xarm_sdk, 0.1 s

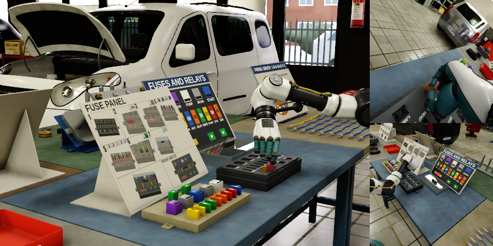R 538 -309 56, 3 14 -99, 26 95 14, 2, tips 17 34 106, 18 58 107, 7 44 72, -10 40 64, -21 39 58. Base. Camera 1089 1041 457, -21 -96 -19, -98 21 1
arm.set_servo_cartesian([538.0, -309.0, 55.9, 172.0, -0.3, 164.6])
arm.set_gripper_position(16)
arm.move_thumb(17.0, 34.2, 105.9)
arm.move_index(18.3, 58.4, 107.5)
arm.move_middle(6.7, 43.6, 71.8)
arm.move_ring(-10.1, 40.2, 63.7)
arm.move_little(-21.0, 39.3, 57.8)
base.move(0.0, 0.0, 0.0)

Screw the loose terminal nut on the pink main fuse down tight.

arm.set_servo_cartesian([537.3, -311.0, 56.1, 171.7, 0.1, 143.8])
arm.set_gripper_position(0)
arm.move_thumb(18.9, 45.4, 100.1)
arm.move_index(20.3, 47.8, 101.9)
arm.move_middle(6.7, 43.5, 68.8)
arm.move_ring(-10.1, 40.2, 60.8)
arm.move_little(-20.4, 39.3, 56.2)
base.move(0.0, -0.1, 0.0)
